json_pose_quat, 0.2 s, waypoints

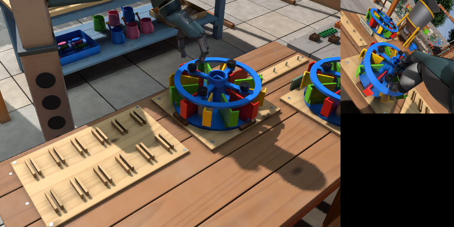R 319 -347 138, 3 -2 -100, 55 -83 3, 39, tips 15 19 124, 21 74 126, 4 74 125. Base. Camera -51 -1188 680, 26 73 -64, 94 -34 0
{"arm": {"position": [0.319, -0.347, 0.138], "rotation": [0.014, 0.957, 0.289, 0.012], "gripper": 0.039, "thumb": [0.015, 0.019, 0.124], "index": [0.021, 0.074, 0.126], "middle": [0.004, 0.074, 0.125]}, "base": [0.000, 0.000, 0.000]}

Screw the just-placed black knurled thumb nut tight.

{"arm": {"position": [0.318, -0.346, 0.139], "rotation": [0.027, 0.936, 0.350, -0.035], "thumb": [0.015, 0.020, 0.124], "middle": [0.004, 0.073, 0.125]}}
